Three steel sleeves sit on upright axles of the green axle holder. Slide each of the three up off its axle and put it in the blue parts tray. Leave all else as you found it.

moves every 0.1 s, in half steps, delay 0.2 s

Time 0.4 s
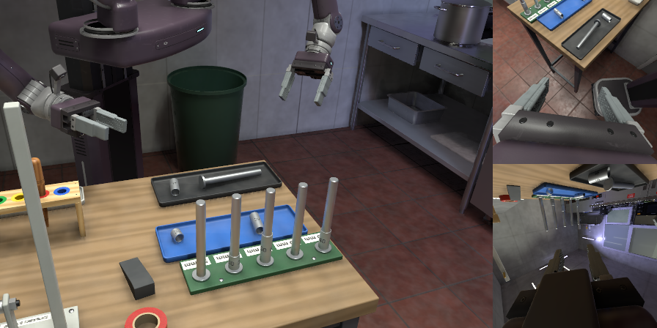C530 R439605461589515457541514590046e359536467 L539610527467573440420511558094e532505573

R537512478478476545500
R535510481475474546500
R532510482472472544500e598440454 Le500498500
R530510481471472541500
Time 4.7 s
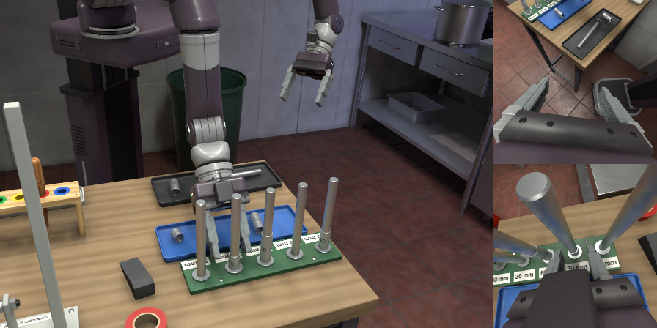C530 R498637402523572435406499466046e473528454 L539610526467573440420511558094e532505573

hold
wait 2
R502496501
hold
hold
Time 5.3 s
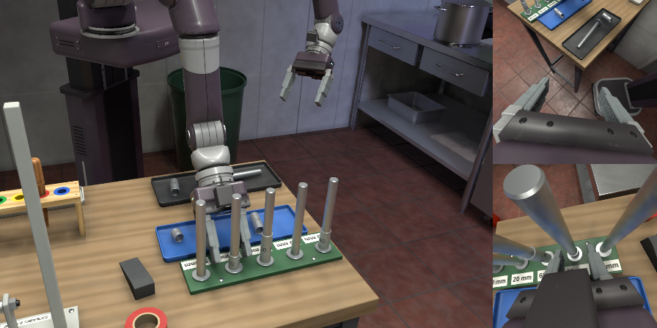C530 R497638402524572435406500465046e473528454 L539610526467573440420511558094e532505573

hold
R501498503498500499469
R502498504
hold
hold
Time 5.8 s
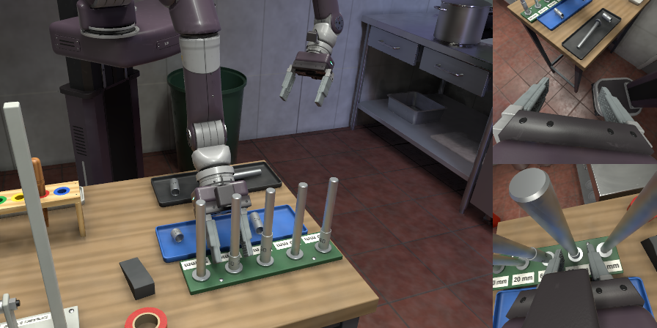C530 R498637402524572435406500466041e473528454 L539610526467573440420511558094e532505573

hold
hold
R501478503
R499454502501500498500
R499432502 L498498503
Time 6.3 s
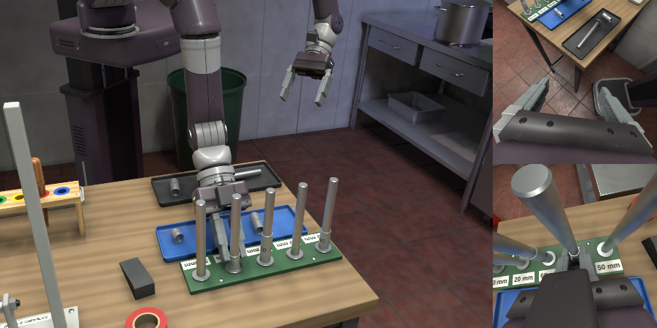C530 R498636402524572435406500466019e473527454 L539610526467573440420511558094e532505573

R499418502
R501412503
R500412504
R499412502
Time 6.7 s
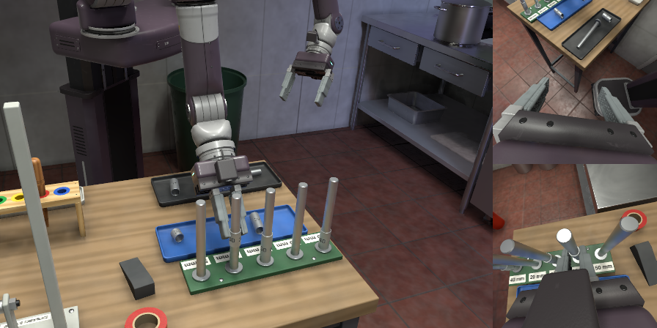C530 R498620402524572435406501466019e471512457 L539610526467573440420511558094e532505573

R499412502
R498410503
R499414506
R491430518
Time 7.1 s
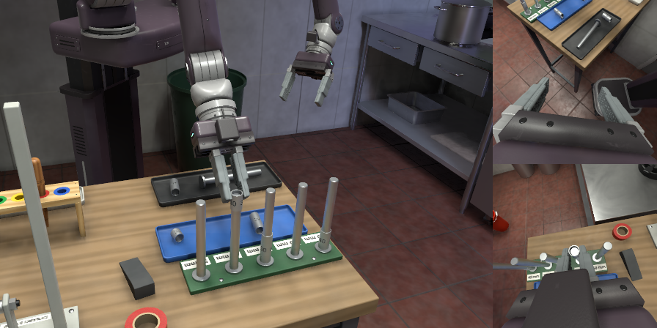C530 R498601402524572435406500466019e466496463 L539610526467573440420511558094e532505573

R482456534
R474500552
R467542562
R470574559
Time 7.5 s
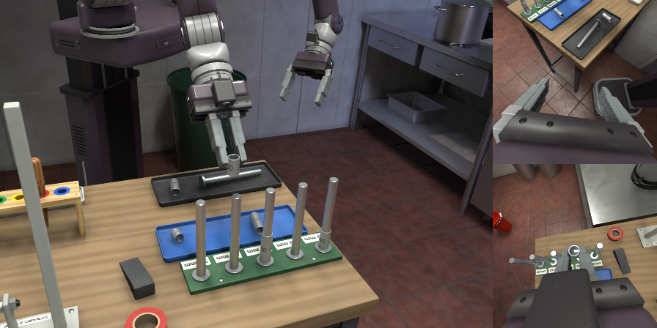C530 R495593409524572435406501465019e463487469 L539610527467573440420511558094e532505573

R476588548
R482594538e543580467 Le500502500
R483598532
R488596523
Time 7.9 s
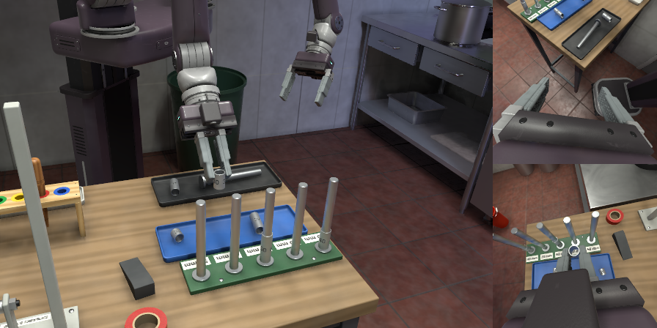C530 R490611420524572435406500466019e470500464 L539610527467573440420511558094e532505573

R491590515
R494574510
R497550505
R498526503
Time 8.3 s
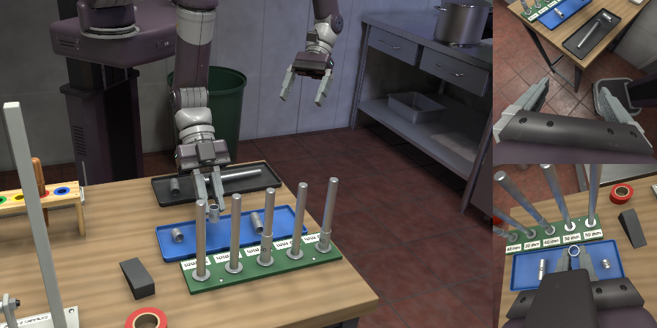C530 R488629423524572435406500466019e475516460 L539610526467573440420511558094e532505573

hold
hold
hold
R496516502
R495532501
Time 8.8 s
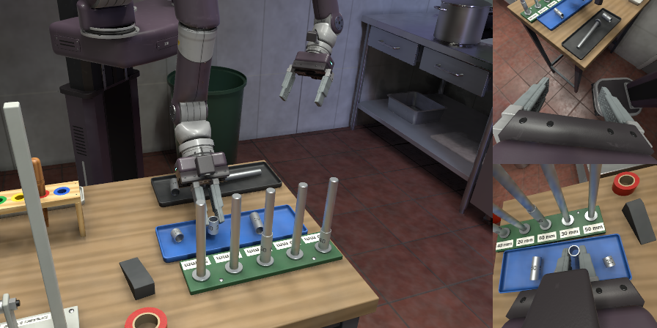C530 R488634423524572435406500466019e476523459 L539610527467573440420511558094e532505573

R497528501
R499514502
R498504503
hold
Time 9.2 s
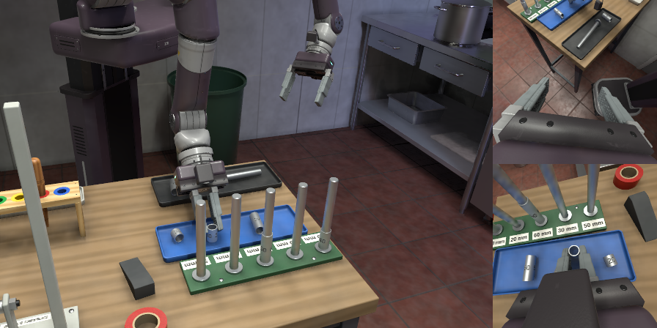C530 R487640423524572435406500466019e476529458 L539610526467573440420511558094e532505573

hold
R499502502
R499498502500500500500
hold
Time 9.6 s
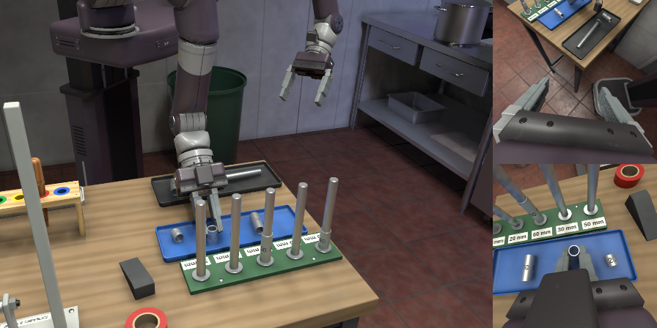C530 R487640423524571434406500466019e476529458 L539610527467573440420511558094e532505573

hold
hold
R500498500500500500527
hold
hold
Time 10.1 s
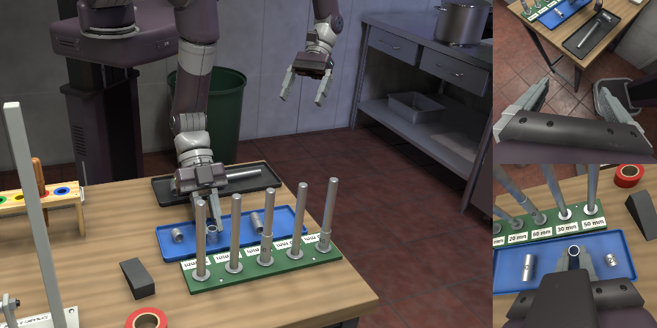C530 R487640424524572434406500466019e476529458 L539610527467573440420511558094e532505573

hold
hold
hold
R498480499
R504462498
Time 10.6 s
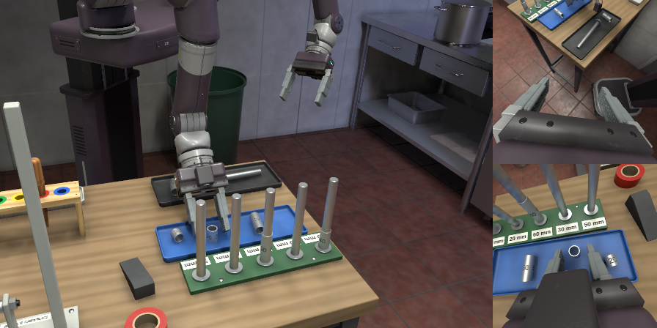C530 R487640423524572435406500466046e476529458 L539610526467573440420511558094e532505573

R525448494
R548444489
R575458487
R595482482
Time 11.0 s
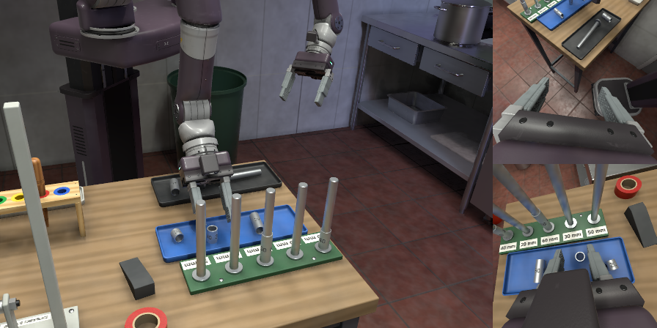C530 R491632422524571434406500466046e477522460 L539610526467573440420511558094e532505573

R583504463
R560516443
R534518443
R515514460
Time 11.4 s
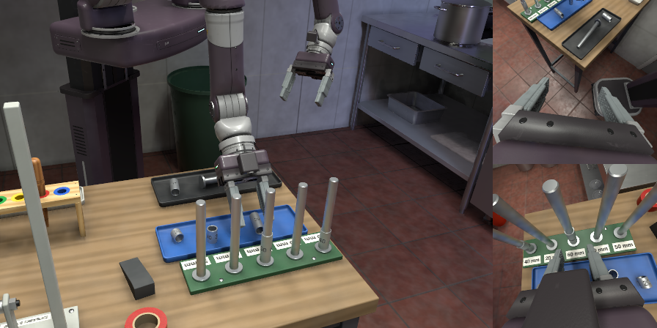C530 R510630413524572434406500466046e482522464 L540610527467573440420511558094e532505573

R504506481
hold
hold
hold
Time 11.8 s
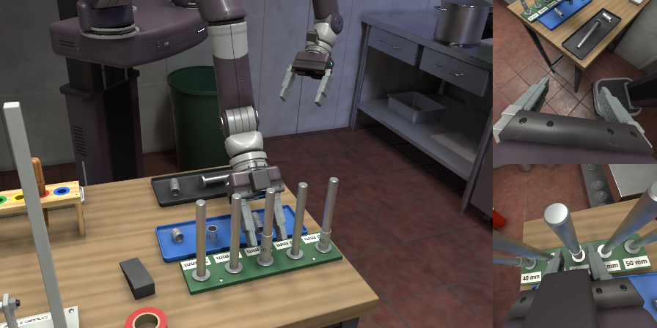C530 R513633408524572435406500466046e482525462 L539610526467573440420511558094e532505573

R497498501
hold
R497498501
hold
R496498502
hold
R497498501
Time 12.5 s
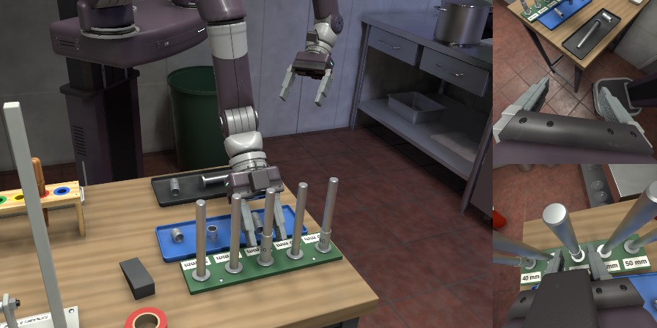C530 R513633408524572434406500466046e482525461 L539610526467573440420511558094e532505573

hold
R497498501500500500469
R496498500
hold
hold
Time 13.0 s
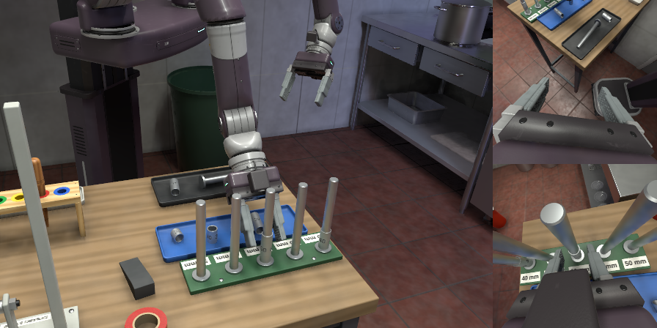C530 R512633407524572435406500466028e481525461 L539610526467573440420511558094e532505573

hold
hold
R496478502
R496454502
R496434502499500502500
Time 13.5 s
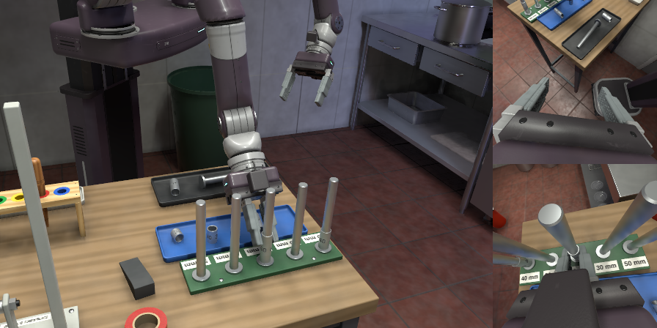C530 R512631407524572435406500465019e481523461 L539610526467573440420511558094e532505573

R496418502
R496412502
R496410502
R496412502
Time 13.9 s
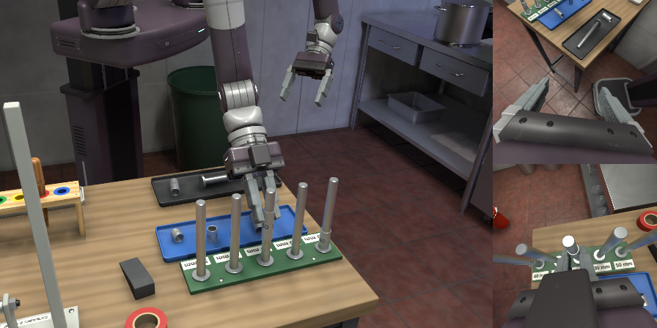C530 R512615407524571434406500465020e478509464 L539610526467573440420511558094e532505573

R497412501
R496412500
R498414503
R505432519
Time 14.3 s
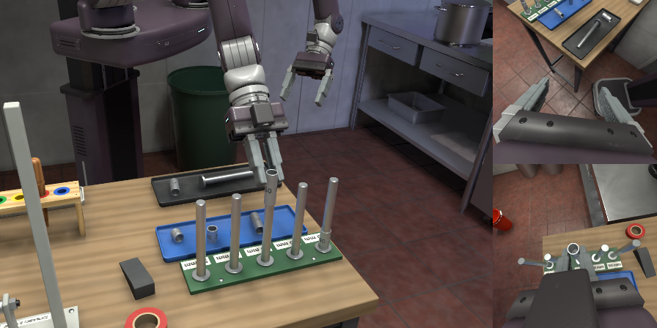C530 R512596408524572435406500465020e472494469 L539610527467573440420511558094e532505573

R514454539
R525496564
R532536582
R531566577
